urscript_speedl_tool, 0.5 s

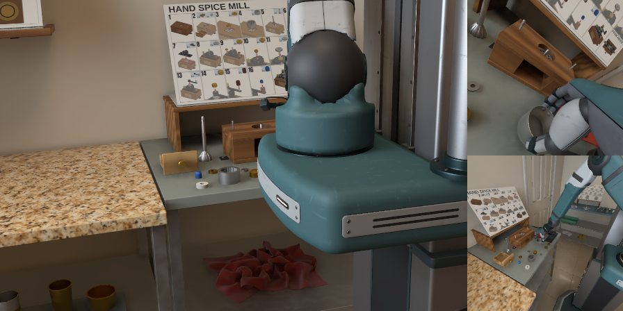R 131 395 1353, 0 100 0, 4 0 100, 51, tips 15 13 124, 21 78 125, 4 79 125. Base. Camera 1273, -1 28 96, 100 5 0

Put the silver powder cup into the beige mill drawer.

speedl(in_tool([0.166, -0.009, -0.089, 0.00, 0.00, -0.29]), a=5)
rq_move(160)
set_thumb([0.000, 0.000, 0.000])
set_index([0.000, 0.000, 0.000])
set_middle([0.000, 0.000, 0.000])
set_base([0.000, 0.000, 0.000])
